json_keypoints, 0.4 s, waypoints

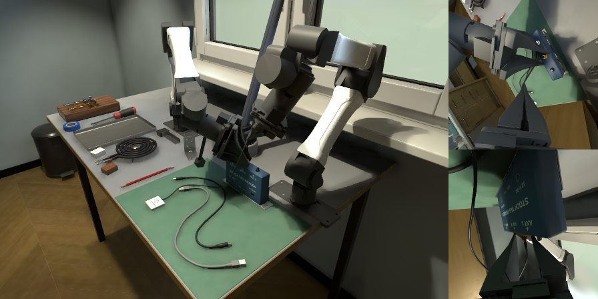R 156 174 104, -52 77 -37, -82 -57 0, 28. L 181 209 199, 37 -36 -86, -57 64 -51, 0. Camera 623 645 513, -56 -67 -49, -77 64 -1
{"right": {"points": [219.0, 81.9, 148.6, 175.9, 187.4, 104.1, 136.5, 160.4, 104.0]}, "left": {"points": [135.8, 251.3, 301.6, 175.0, 215.1, 193.6, 186.4, 202.3, 203.9]}}

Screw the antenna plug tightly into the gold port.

{"right": {"points": [236.8, 99.1, 149.2, 173.8, 195.2, 107.0, 140.4, 161.1, 106.5]}, "left": {"points": [135.8, 251.2, 301.6, 175.2, 215.1, 193.7, 186.6, 202.3, 204.0]}}
